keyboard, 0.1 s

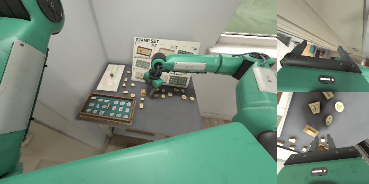R 69 496 388, -14 98 -11, 63 0 -78, 30. L -328 -208 40, -66 52 -54, 0 72 69, 110. Base. Head -12 52. Camera 560, 0 79 61, 100 0 0

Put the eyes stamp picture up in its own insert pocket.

R> d14 f5 w1 e5
